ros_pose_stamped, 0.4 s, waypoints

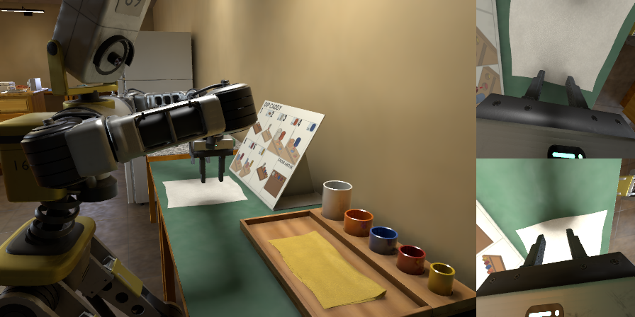R 310 157 83, -2 10 -99, -99 -14 1, 41. L 282 348 84, 2 -10 -99, -99 -14 0, 41. Base. Camera 261 -785 399, 13 96 -27, 99 -13 0
right_pose: {position: {x: 0.3097, y: 0.1571, z: 0.0828}, orientation: {x: -0.752, y: 0.657, z: 0.040, w: 0.031}}
right_gripper: {position: 0.0410}
left_pose: {position: {x: 0.2819, y: 0.3482, z: 0.0843}, orientation: {x: 0.754, y: -0.655, z: 0.040, w: 0.032}}
left_gripper: {position: 0.0411}
base: {forward: 0.0000, left: 0.0000, turn_left: 0.000}

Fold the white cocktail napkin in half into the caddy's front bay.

right_pose: {position: {x: 0.2971, y: 0.1832, z: 0.0637}, orientation: {x: -0.753, y: 0.656, z: 0.042, w: 0.033}}
left_pose: {position: {x: 0.2705, y: 0.3744, z: 0.0641}, orientation: {x: 0.754, y: -0.655, z: 0.040, w: 0.032}}
